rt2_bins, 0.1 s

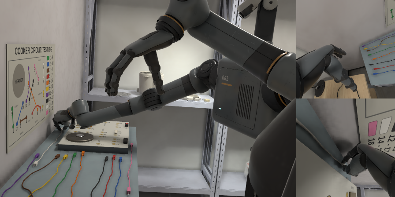R 607 -736 18, -18 -60 -78, 85 -50 19, 0, tips 13 39 122, 24 57 126, 6 44 72, -13 40 64. L 547 185 372, 0 0 -100, -100 0 0, 96, tips 17 13 122, 29 -106 123, 6 -107 125, -18 -107 121. Base. Camera 769 811 468, -37 -91 -17, -93 36 8

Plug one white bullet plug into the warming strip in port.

0 128 128 128 128 128 128 255 129 128 128 128 128 128 128 128 127 128 128 128 128 128 128 128 128 128 0 128 128 128 128 128 128 128 128 128 128 128 128 128 128 128
